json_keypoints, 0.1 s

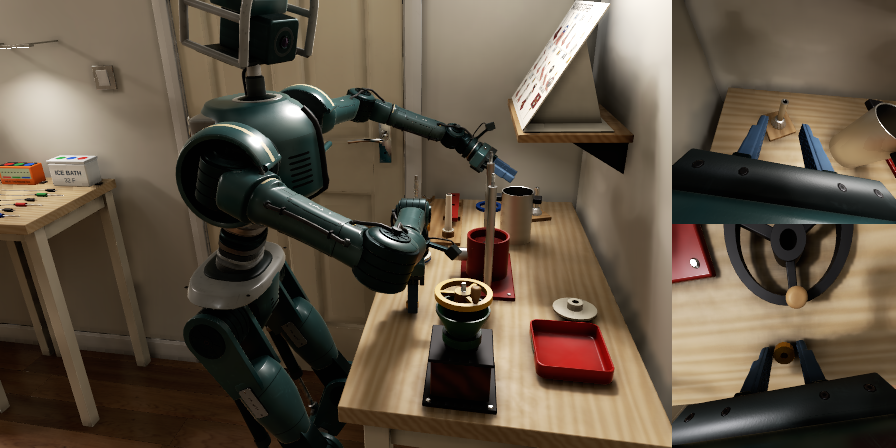R 342 -10 18, -1 1 -100, 10 -100 -1, 35. L 567 569 126, 83 -17 -53, -20 -98 0, 44. Base. Camera 456 -1024 633, -24 89 -38, 97 24 -6
{"right": {"points": [343.1, -11.2, 137.9, 339.5, 17.0, 18.1, 344.9, -38.0, 17.8]}, "left": {"points": [467.2, 588.9, 189.1, 560.8, 537.4, 125.9, 573.6, 600.0, 126.1]}, "base": [0.0, 0.0, 0.000]}

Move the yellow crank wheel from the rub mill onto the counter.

{"right": {"points": [343.5, -11.7, 159.5, 339.8, 16.4, 39.7, 345.2, -38.6, 39.3]}, "left": {"points": [466.9, 588.9, 188.9, 560.6, 537.5, 125.7, 573.4, 600.1, 126.0]}, "base": [0.1, -0.1, 0.000]}
